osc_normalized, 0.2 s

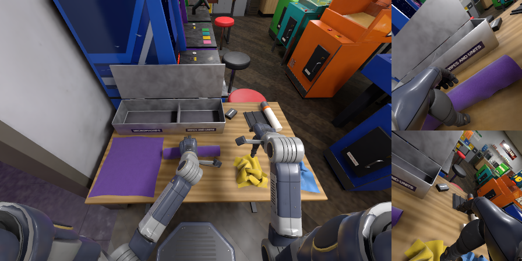R 452 -235 143, 17 -3 -98, 97 -16 18, 96, tips 15 -12 123, 21 101 126, 4 107 125, -13 107 121, -28 102 103. L 473 16 28, 31 2 -95, -95 -6 -31, 72, tips 15 -3 125, 21 -90 125, 4 -90 125, -12 -91 122, -28 -92 108. Base. Head 0 52. Camera 107 -1 659, 61 0 -79, 0 -100 0

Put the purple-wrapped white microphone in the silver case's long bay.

[0.000, 0.000, 0.000, 0.000, 0.000, 0.000, -1.00, 0.000, 0.000, 0.000, 0.000, 0.000, 0.000, 0.000, 0.000, 0.000, 0.000, 0.000, 0.000, 0.000, 0.000, 0.000, 0.000, 0.000, 0.000, 0.000, 0.000, 0.000, -0.32, 0.000, -0.006, 0.000, 0.000, 0.013, 0.000, 0.000, 0.006, 0.000, 0.000, 0.000, 0.000, 0.001, 0.013, 0.003, 0.000, 0.000, 0.000, 0.000, 0.000]
